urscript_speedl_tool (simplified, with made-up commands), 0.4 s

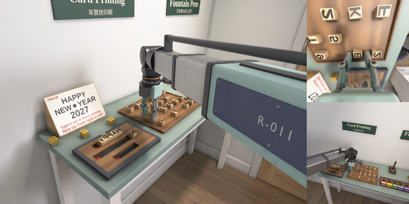R 4 400 694, 0 100 0, 79 0 -61, 36. Base. Camera 434, 2 44 90, 100 -5 0

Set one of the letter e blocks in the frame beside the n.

speedl(in_tool([0.000, 0.000, 0.000, 0.00, 0.00, 0.00]), a=5)
rq_move(255)
set_base([0.000, 0.000, 0.000])
